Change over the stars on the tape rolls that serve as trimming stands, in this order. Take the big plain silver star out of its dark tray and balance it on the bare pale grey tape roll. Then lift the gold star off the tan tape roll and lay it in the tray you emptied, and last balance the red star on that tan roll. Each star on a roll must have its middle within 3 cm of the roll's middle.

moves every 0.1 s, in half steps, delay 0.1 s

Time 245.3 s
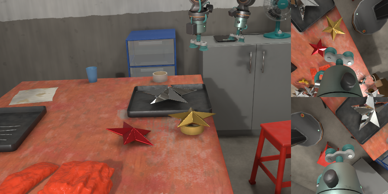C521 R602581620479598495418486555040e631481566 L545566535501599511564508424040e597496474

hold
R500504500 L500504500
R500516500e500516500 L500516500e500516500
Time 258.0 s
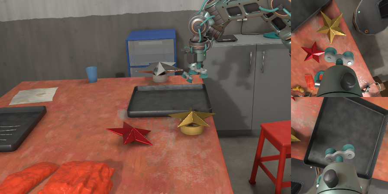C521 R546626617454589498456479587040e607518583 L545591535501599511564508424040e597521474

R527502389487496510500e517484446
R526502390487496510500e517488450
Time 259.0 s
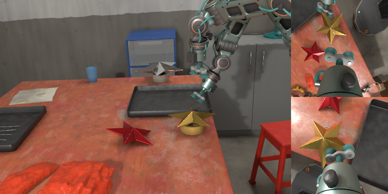C521 R550634574443580482454486588040e606519572 L545591535501599511564508424040e597520474

hold
hold
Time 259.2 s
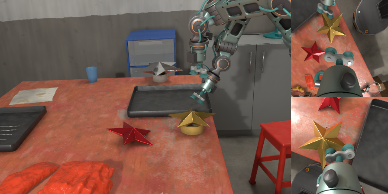C521 R550634574442580483454486588040e606519572 L545591535501599511564508424040e597520474

R498500501
R497502499500500500460
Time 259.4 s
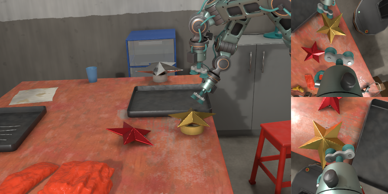C521 R550634574442580482454486588040e606519572 L545591535501599511564508424040e597520474

R493510500
R486520499
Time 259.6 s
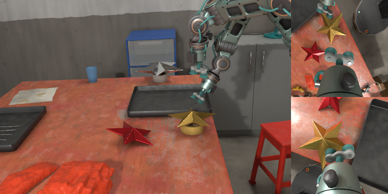C521 R550635574442580482454486588040e605520572 L545591535501599511564508424040e597520474

R479530496
R476536495
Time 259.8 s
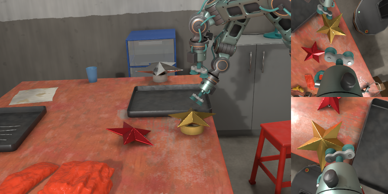C521 R547638574443580482454486588000e602523572 L545591535501599511564508424040e597520474

R481530495502500499500
R486520496
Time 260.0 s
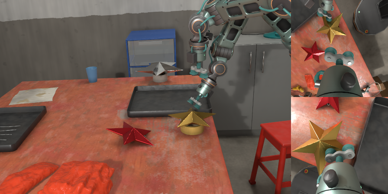C521 R545641574443580482454486588000e599526572 L545591535501599511564508424040e597520474

R494510497500500500500
hold
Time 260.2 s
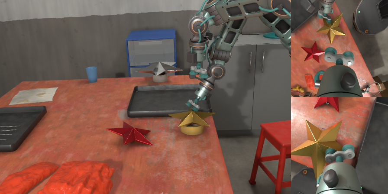C521 R544643573443580483454486587000e598527572 L545591535501599511564508424040e597520474

hold
hold
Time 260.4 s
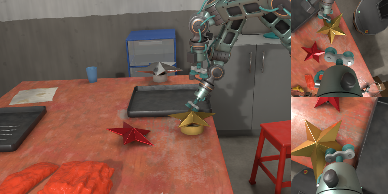C521 R544643573444581481453487587000e598527573 L545591535501599511564508424040e597520474

hold
hold
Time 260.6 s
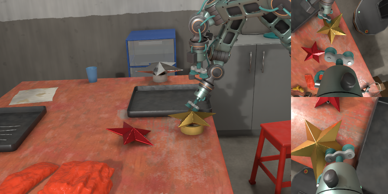C521 R544643573444581481453488587000e598527573 L545591535501599511564508424040e597520474

R499498503
R498498504
hold
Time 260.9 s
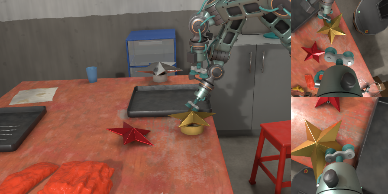C521 R544643573444581481453488587000e598527573 L545591535501599511564508424040e597520474

hold
hold
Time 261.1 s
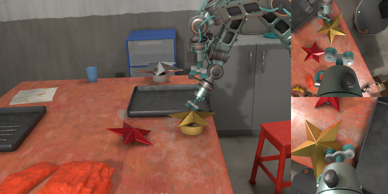C521 R544643573444581481453488587000e598527573 L545591535501599511564508424040e597520474

R499482503
R499460505
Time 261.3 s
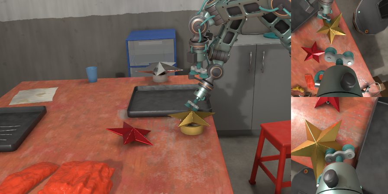C521 R544642574444581481453487587000e599526573 L545591535501599511564508424040e597520474

R497442515
R495434524
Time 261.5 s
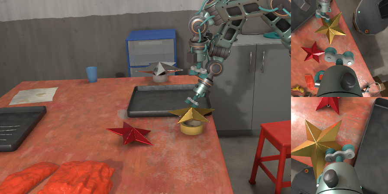C521 R543634576444581481453487587000e603522574 L545591535501599511564508424040e597520474

R493444527
R493460523e525480499
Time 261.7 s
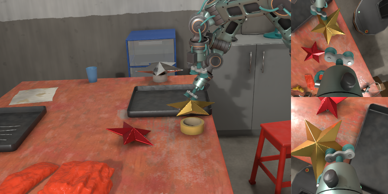C521 R542628578444581481453488587000e607518576 L545591535501599511564508424040e597520474

R495480515
hold
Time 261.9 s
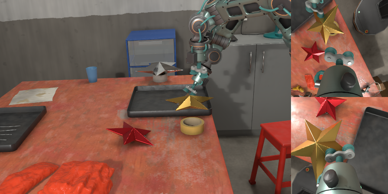C521 R542627580444581481453488587000e609517576 L545591535501599511564508424040e597520474

R500498500504504502500
hold
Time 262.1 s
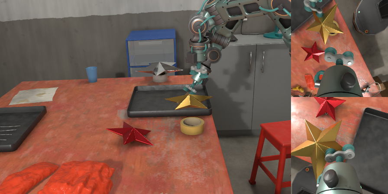C521 R542627580444581482453487587000e609517576 L545591535501599511564508424040e597520474

hold
R500502500502504503500
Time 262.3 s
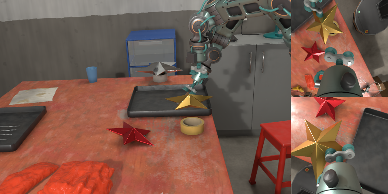C521 R542627580444581482453487587000e609517576 L545591535501599511564508424040e597520474

hold
R497500511504504502500
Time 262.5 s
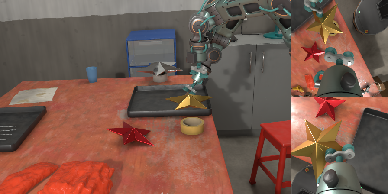C521 R542627580443580482453487588000e609517576 L545591535501599511564508424040e597520474

R495496531507506500500
R491496556512508497500
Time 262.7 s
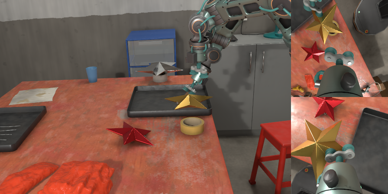C521 R541627582444581484454486588000e609517577 L545591535501599511564508424040e597520474

R485496581515510494500
R481496597515512494500
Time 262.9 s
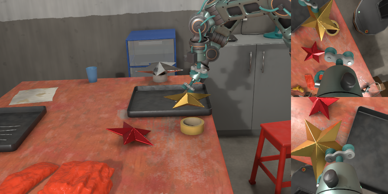C521 R540626591446583489456483588000e608517579 L545591535501599511564508424040e597520473

R479498607517514497500e486512527
R481502611520512498500e480518526
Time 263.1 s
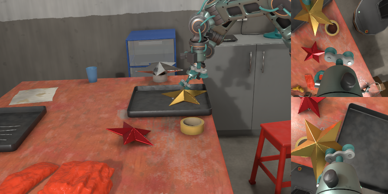C521 R538626602448585495459480589000e607518583 L545591535501599511564508424040e597520473

R480504612520512498500e476522526
R480508609519512501500e474526527
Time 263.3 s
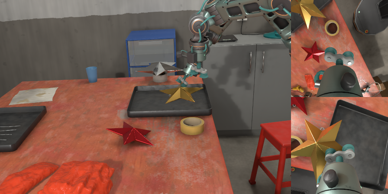C521 R536627614449586502461475589000e604521587 L545591535501599511564508424040e597520473

R480512609519514505500e473530530
R479520607520512507500e471536533
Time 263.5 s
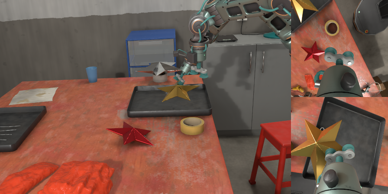C521 R533628626449586509464470588000e602524591 L545591535501599511564508424040e597520473

R481528602519512509500e467542535
R485542585517510509500e464548533
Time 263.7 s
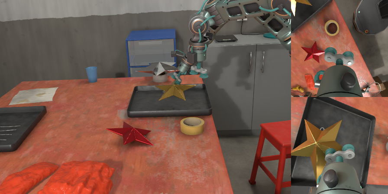C521 R531631637448584516468464588000e598528596 L545591535501599511564508424040e597520473

R491560552511506507500e464550526
R495560524509504507500e467546515
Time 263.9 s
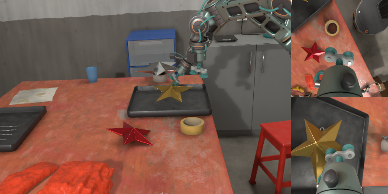C521 R530637644447583519470461587000e595533600 L545591535501599511564508424040e597520473

R498546508e475534505
R500526500e487520501
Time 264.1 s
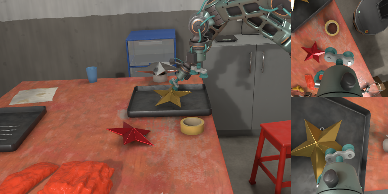C521 R530643645446582520471459586000e592537601 L545591535501599511564508424040e597520473

R501512497e494510497
Re497504495
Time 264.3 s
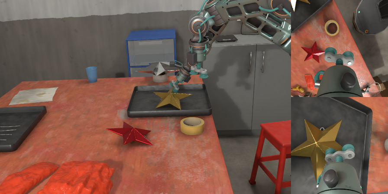C521 R530644644446582520471460587000e592538601 L545591535501599511564508424040e597520474

hold
hold
R500500500500500500530 L485510497503496505500
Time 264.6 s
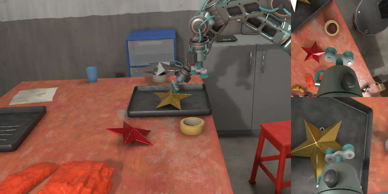C521 R530644644446582520471460587000e592538601 L545591535501599511564508424040e597520474

L469522495506492510500
L453536491512488516500
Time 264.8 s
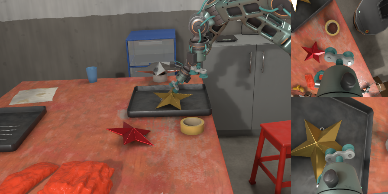C521 R530644644447583518469461587000e592538602 L542593534497599513566512426040e595522472

R500498500 L438546490515484521500
R505488497 L430552488517480525500
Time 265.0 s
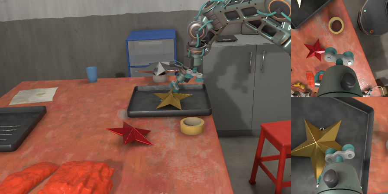C521 R530644645447582519470460587040e592538602 L538597534491598517568519429040e591524469

R511478496e508482486 L429554486518478527500
R519462493e517468481 L427556487519478528500
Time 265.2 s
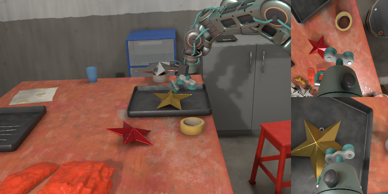C521 R531643644446582520470460587040e593536600 L530603533481596522571529436040e587528465

R528448488501500497500e529456478 L427556487519480528500
R537434483499500494500e543444475 L427554487519480528500
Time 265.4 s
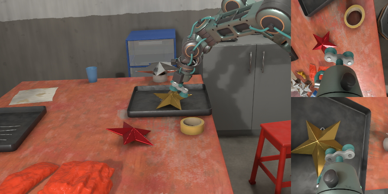C521 R533638643446582520471460587040e596531598 L522609531470592526572540444040e583532462

R542426480497500490500e550440471 L430552488519480528500
R544428481496500489500e550444471 L427554487519478528500
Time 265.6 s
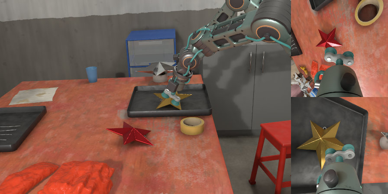C521 R537631641449583520470461587040e601525595 L514614530459586530571551452040e580538460

R538438482496500489500 L427556487519478528500
R529452486496500489500 L423558487519478528500
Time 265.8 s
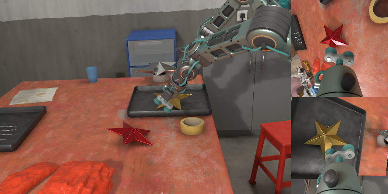C521 R542623639452586518468463587040e606519592 L506620529448579532569561462040e576544459

R520468491496500493500 L422558490518480527500
R510484497498500497500 L422560497514484524500
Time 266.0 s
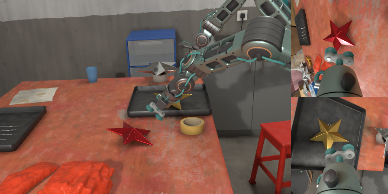C521 R545618638455588517467466588040e610517590 L498626527438572532566570472040e572551460

L426558504510488517500
R500500500 L442548508506492510500
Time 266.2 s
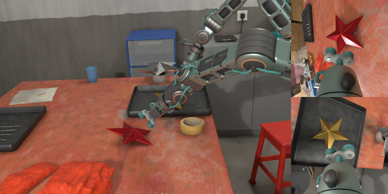C521 R546617638456588517467466588040e610516590 L490633527431565532561576478040e569559462

L462532511504496507500
L482514508
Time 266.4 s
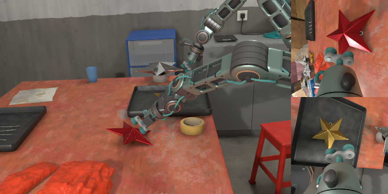C521 R545617638456588517467467588040e610516590 L484638529429563532560578481040e568564465

hold
L500500500
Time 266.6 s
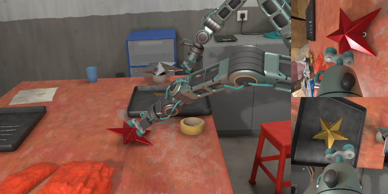C521 R546617638456588517467466588040e610516590 L483639529428562532559579482040e568565465

hold
L498502501500500500460
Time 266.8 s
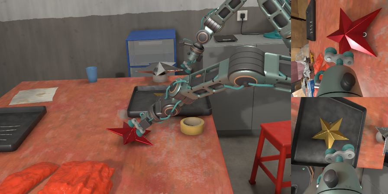C521 R545617638456588517467466588040e610516590 L483639529428561532559579482040e568565465

L491506505
L484512512501502502500
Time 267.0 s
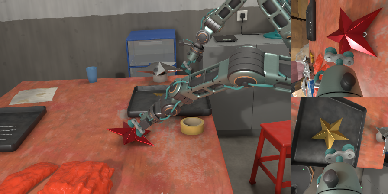C521 R546617638456588517467466588040e610516590 L482639530428562532559579482040e567566466

L477518516502504503500
L473524518
